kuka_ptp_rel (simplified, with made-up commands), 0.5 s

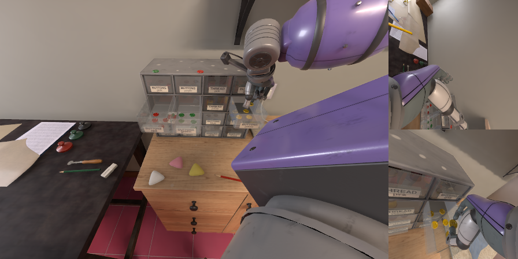R joints 53 124 -37 136 -102 90 -65, 245 -486 252, 0 -1 -100, 3 -100 1, 10, tips 17 29 107, 18 63 108, 6 45 65, -10 42 58. L joints 108 51 -20 140 -99 84 -18, 316 72 598, 30 -95 10, -91 -25 34, 96, tips 15 12 123, 21 -106 124, 4 -106 125, -13 -107 122. Torso joints 503. Camera 103 -59 498, 52 -53 -67, -71 -71 0

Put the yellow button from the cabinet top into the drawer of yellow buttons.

R: PTP_REL {A1 -3.57, A2 -4.03, A3 -5.94, A4 -1.09, A5 -7.12, A6 -3.82, A7 4.06}
R: GRIP(0.0)
L: PTP_REL {A1 -0.06, A2 0.01, A3 0.00, A4 -0.02, A5 -0.02, A6 -0.03, A7 -0.04}
